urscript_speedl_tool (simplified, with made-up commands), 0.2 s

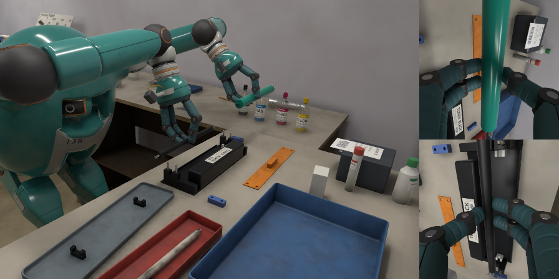R -39 287 684, 34 92 -21, -79 40 47, 6, tips 0 -13 145, 12 10 146, -12 11 147. L 130 227 859, 61 70 -36, 60 -71 -37, 16, tips 0 20 146, 12 -14 144, -12 -13 144. Camera 379, 2 39 92, 100 -5 0

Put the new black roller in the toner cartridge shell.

right: speedl(in_tool([-0.179, 0.023, 0.026, -0.21, 0.02, 0.06]), a=5)
right: rq_move(255)
right: set_thumb([0.000, 0.000, 0.000])
right: set_index([0.000, 0.000, 0.000])
right: set_middle([0.000, 0.000, 0.000])
left: speedl(in_tool([0.000, 0.000, 0.000, 0.00, 0.00, 0.00]), a=5)
left: rq_move(252)
left: set_thumb([0.000, 0.000, 0.000])
left: set_index([0.000, 0.000, 0.000])
left: set_middle([0.000, 0.000, 0.000])
